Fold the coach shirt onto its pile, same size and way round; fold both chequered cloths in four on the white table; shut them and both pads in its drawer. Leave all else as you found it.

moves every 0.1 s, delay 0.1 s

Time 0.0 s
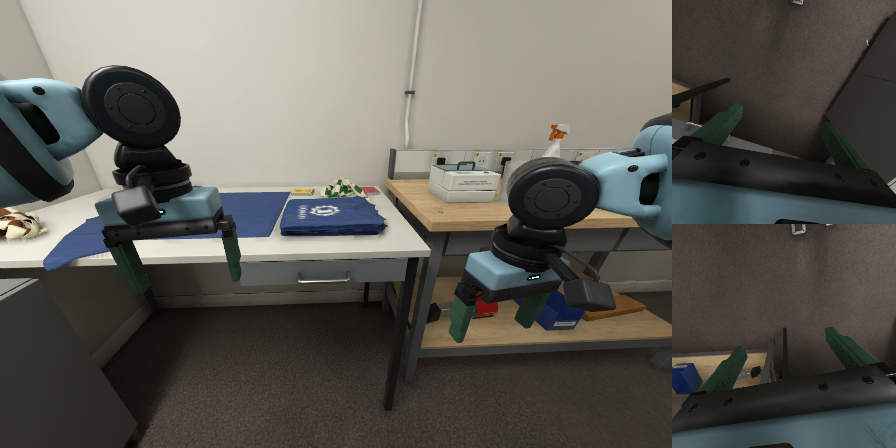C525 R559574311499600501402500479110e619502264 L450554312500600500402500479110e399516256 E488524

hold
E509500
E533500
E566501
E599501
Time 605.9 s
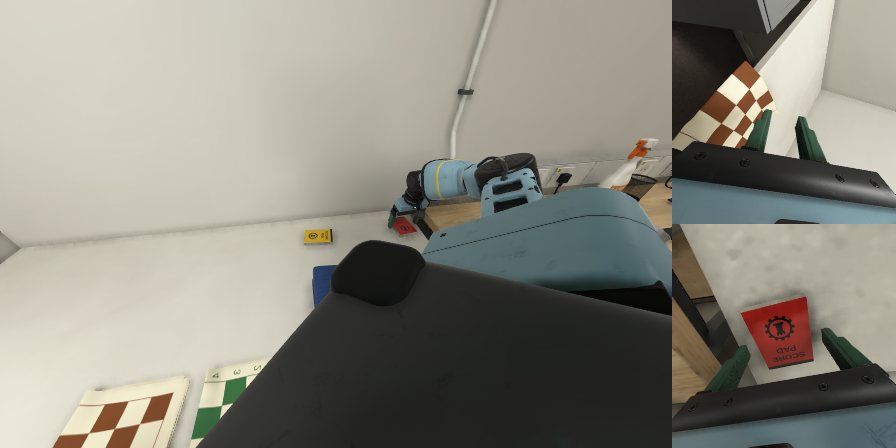C538 R568640426495598520403500474100e584554347 L399613242428550548459414529034e394580152 E445538

hold
hold
R500501500
R500503500
R500504500
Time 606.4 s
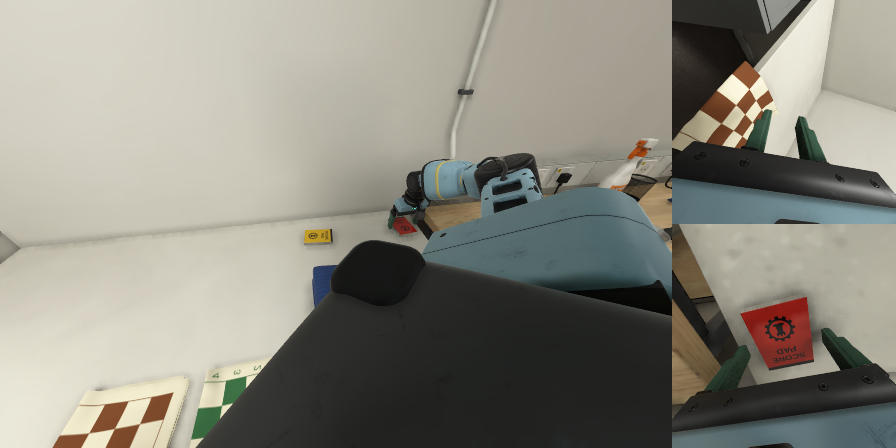C538 R568641426495598520403500474100e584554347 L399613242428550548459414529034e394580152 E445538

R500503500
R500503500
R500503500
R500503500
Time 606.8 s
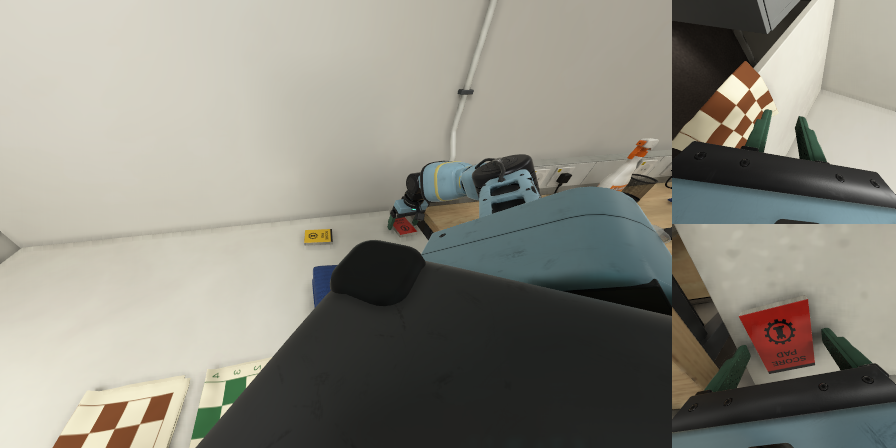C538 R568642426495598520403500474100e583555347 L399613242428550548459414529034e394580152 E445538

R500503500
R500503500
R500500500
hold
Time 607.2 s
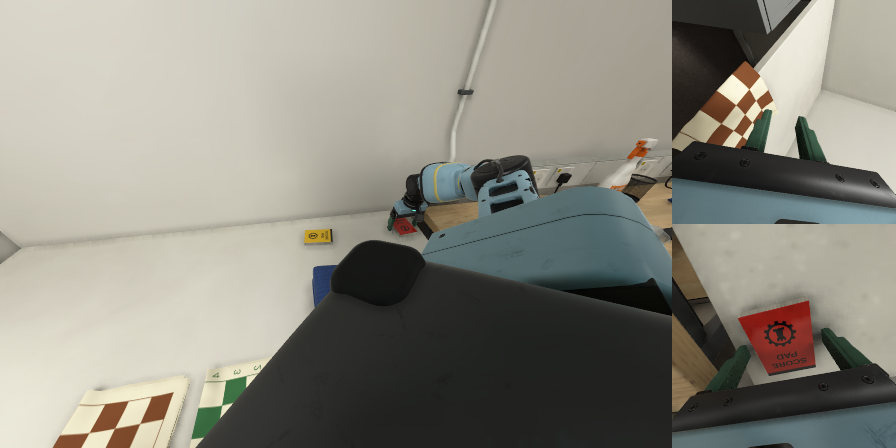C538 R568643426495598520403500474100e583555347 L399613242428550548459414529034e394580153 E445538

hold
hold
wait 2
R500500500500500500488
hold
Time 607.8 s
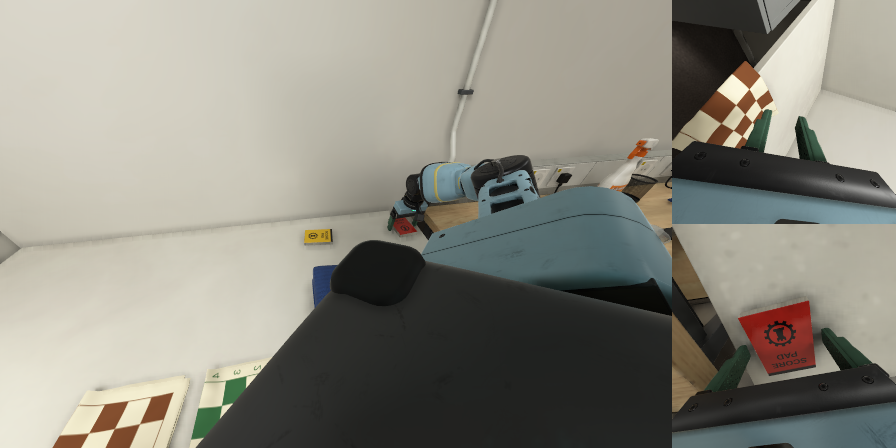C538 R568643426495598520403500474100e583555347 L399613242428550548459414529034e394580152 E445538

hold
hold
R500500500500500500490
hold
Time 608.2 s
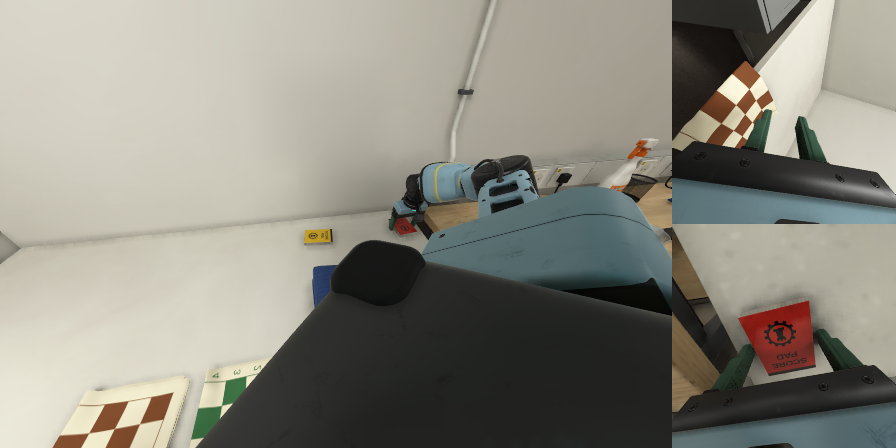C538 R568643426495598520403500474081e583555347 L399613242428550548459414529034e394580152 E445538

R500500500500500500492
hold
R500500500500500500490
R500500500500500500490
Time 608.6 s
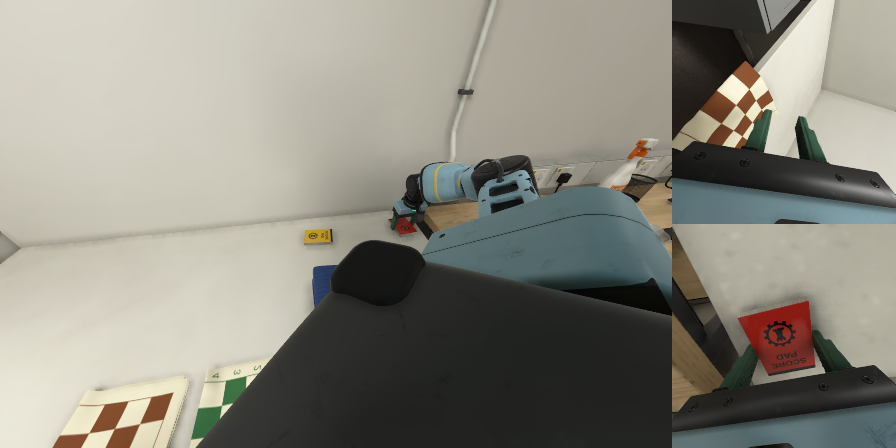C538 R568643426495598520403500474073e583555347 L399613242428550548459414529034e394580152 E445538

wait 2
R497494499500498500500
R494487498500497500500
R491479497500496500500
R488475496500494501500
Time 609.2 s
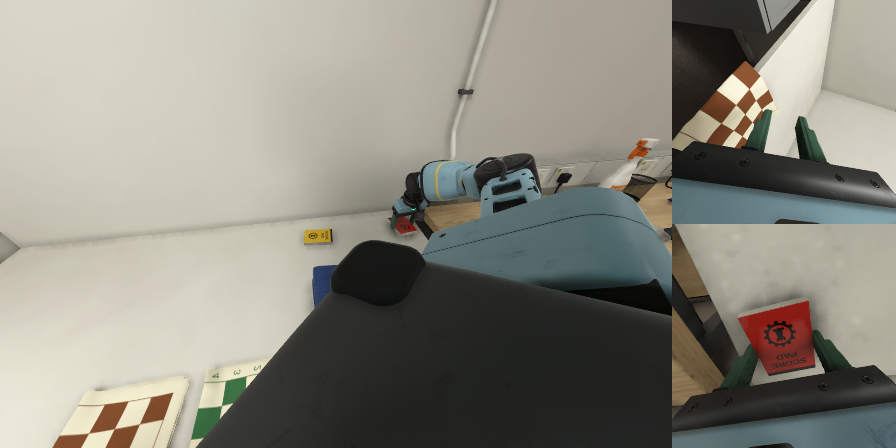C538 R567640426494598520404500472073e584553347 L399613242428550548459414529034e394580152 E445538

R483475495500491501500
R478481494500488500500
R473487494500485500500
R471492493500483500500
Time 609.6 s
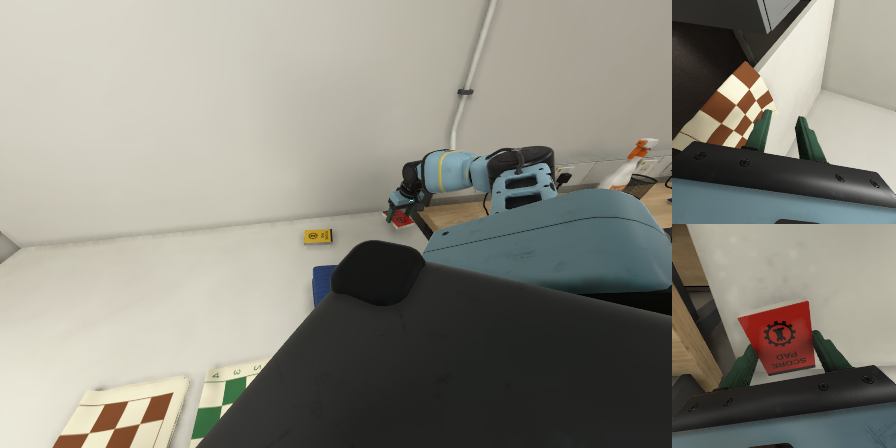C538 R560630424491598519408500460073e587549345 L399613242428550548459414529034e394580152 E445538

R471494493500483500500
R471495493500483501500
R471495493500483501500
R471494493500483500500
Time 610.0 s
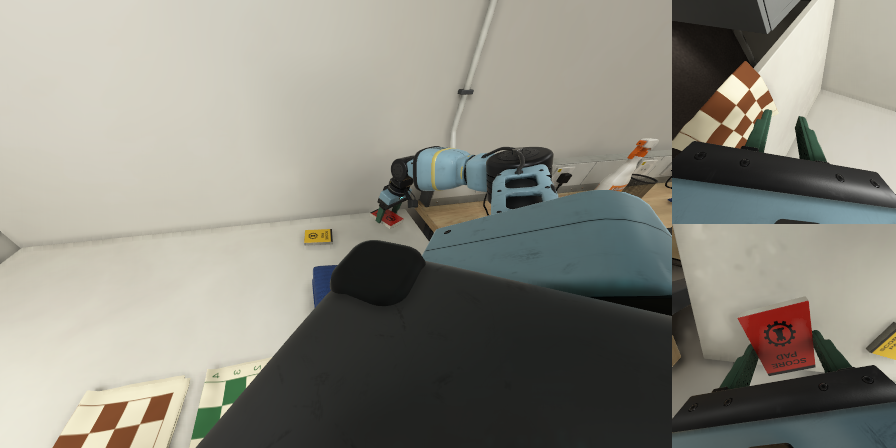C538 R546627420486598516423500436073e585550346 L399613242428550548459414529034e394580152 E445538

R472494493500484500500
R471495493500483500500
R472494493500483500500
R471494493500483501500
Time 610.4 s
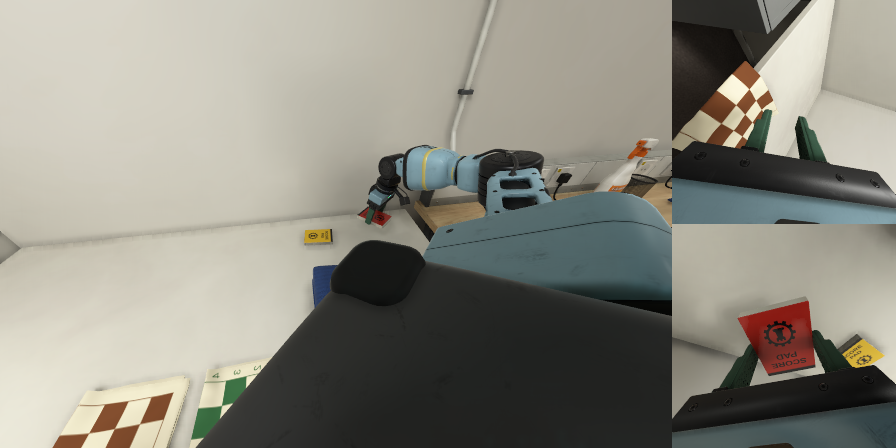C538 R535625418483598512439500421073e583552348 L399613242428550548459414529034e394580152 E445538

R472494494500483501500
R471495493500483500500
R467498493501484500500
R462501493501485500500
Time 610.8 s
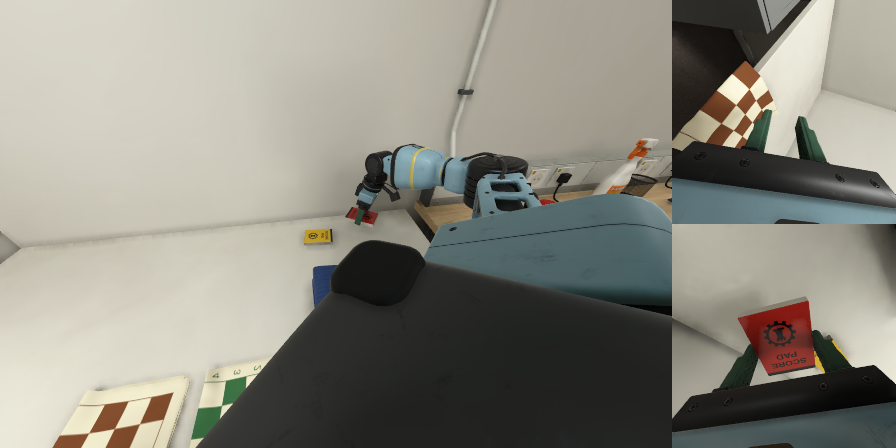C538 R523623415480598508461499408073e578555350 L399613242428550548459414529034e394580152 E445538

R458504493500486500500
R457505494500486500500
R457505495500486500500
R457505494500487500500e467510508
